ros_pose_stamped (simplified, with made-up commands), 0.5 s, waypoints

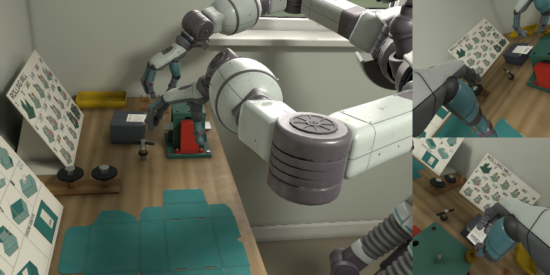R 784 -236 178, 3 2 -100, 91 42 4, 33, tips 20 37 151, 34 90 154, 9 90 154. L 680 82 200, 13 -4 -99, -96 25 -13, 119, tips 21 13 152, 34 -129 154, 9 -130 155. Base. Camera 504 1159 758, 8 -88 -47, -99 -11 5
right_pose: {position: {x: 0.7840, y: -0.2360, z: 0.1775}, orientation: {x: 0.538, y: 0.843, z: 0.018, w: 0.007}}
right_gripper: {position: 0.0330}
right_thumb: {thumb_x: 0.0197, thumb_y: 0.0369, thumb_z: 0.1513}
right_index: {index_x: 0.0340, index_y: 0.0902, index_z: 0.1543}
right_middle: {middle_x: 0.0090, middle_y: 0.0904, middle_z: 0.1541}
left_pose: {position: {x: 0.6800, y: 0.0817, z: 0.1997}, orientation: {x: -0.608, y: 0.791, z: -0.054, w: 0.040}}
left_gripper: {position: 0.1190}
left_thumb: {thumb_x: 0.0210, thumb_y: 0.0126, thumb_z: 0.1522}
left_index: {index_x: 0.0335, index_y: -0.1291, index_z: 0.1536}
left_middle: {middle_x: 0.0089, middle_y: -0.1299, middle_z: 0.1549}
base: {forward: 0.0000, left: 0.0000, turn_left: 0.000}

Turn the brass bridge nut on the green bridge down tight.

right_pose: {position: {x: 0.7601, y: -0.2351, z: 0.1752}, orientation: {x: 0.537, y: 0.843, z: 0.018, w: 0.007}}
right_gripper: {position: 0.0523}
right_thumb: {thumb_x: 0.0201, thumb_y: 0.0172, thumb_z: 0.1534}
right_index: {index_x: 0.0341, index_y: 0.0902, index_z: 0.1542}
right_middle: {middle_x: 0.0090, middle_y: 0.0905, middle_z: 0.1541}
left_pose: {position: {x: 0.6792, y: 0.0808, z: 0.2003}, orientation: {x: -0.608, y: 0.791, z: -0.054, w: 0.040}}
left_thumb: {thumb_x: 0.0213, thumb_y: 0.0121, thumb_z: 0.1527}
left_index: {index_x: 0.0335, index_y: -0.1298, index_z: 0.1539}
left_middle: {middle_x: 0.0089, middle_y: -0.1297, middle_z: 0.1549}
base: {forward: 0.0000, left: -0.0002, turn_left: -0.001}
